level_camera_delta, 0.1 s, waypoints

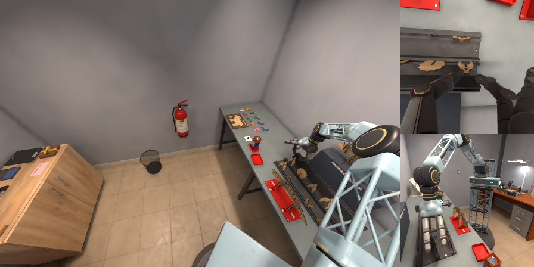R 741 834 596, -1 100 7, -21 -7 98, 36, tips 0 -31 175, 30 125 157, 0 28 178, -30 124 157. Base. Camera 978, 0 71 70, 100 0 0

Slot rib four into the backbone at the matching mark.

R501503500501499499501t500500500i500500500m500500500r500500500 B501500500
